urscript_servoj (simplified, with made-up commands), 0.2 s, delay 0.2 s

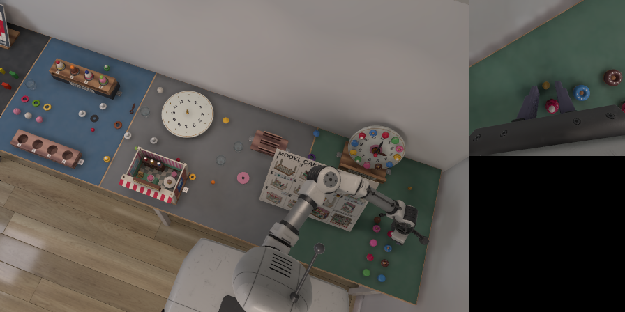R joints 10 98 113 86 -106 -49 -164, 585 -507 28, -9 -33 -94, -96 27 0, 31. Torso joints 648. Base. Camera 94 92 1643, 34 9 -94, 33 -94 3
servoj([0.1788, 1.7143, 1.9669, 1.5027, -1.8545, -0.8547, -2.8603])
rq_move(183)
set_torso([0.648])
set_base([0.000, 0.000, 0.0000])

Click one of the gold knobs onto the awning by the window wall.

servoj([0.1933, 1.6946, 1.9725, 1.4813, -1.8443, -0.8505, -2.8563])
rq_move(255)
set_base([0.000, 0.000, 0.0001])
